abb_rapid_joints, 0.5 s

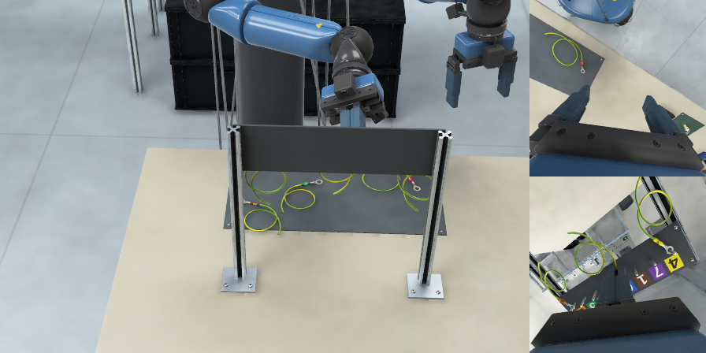R joints -37 1 96 -74 -60 101, 572 -74 1055, 92 -35 -18, 39 83 40, 5. L joints 3 -1 118 0 -113 -4, 424 236 982, 7 1 -100, 0 100 1, 94. Torso joints 794. Camera 1591 -523 1935, -73 21 -65, 30 96 -2
T_ROB_R: MoveAbsJ [-37.3,0.7,95.7,-74.3,-60.0,100.6], vmax, fine, tool0;
T_ROB_R: g_MoveTo 4.5;
T_ROB_L: MoveAbsJ [3.5,-1.3,118.1,-0.1,-112.8,-3.6], vmax, fine, tool0;
T_ROB_L: g_MoveTo 94.0;
Set_torso [794.0];

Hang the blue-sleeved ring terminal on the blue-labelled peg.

T_ROB_R: MoveAbsJ [-37.4,0.9,95.4,-74.4,-60.0,100.8], vmax, fine, tool0;
T_ROB_R: g_MoveTo 0.0;
